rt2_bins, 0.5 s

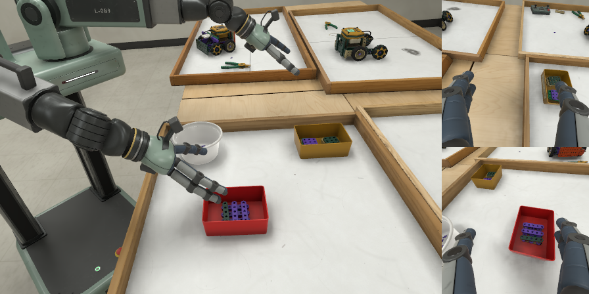R 655 179 114, 39 69 -61, 87 -49 0, 126, tips 0 -75 146, 12 74 147, -12 74 147. L 550 603 197, 51 56 -65, 74 -67 0, 126, tips 0 75 145, 12 -74 146, -12 -74 147. Camera 1048 -123 524, -61 54 -58, 70 71 -8

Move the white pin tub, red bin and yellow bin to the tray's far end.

0 148 120 125 119 134 90 0 128 128 128 128 128 128 128 128 128 128 128 128 128 128 128 0 128 128 128 128 128 128 128 128 128
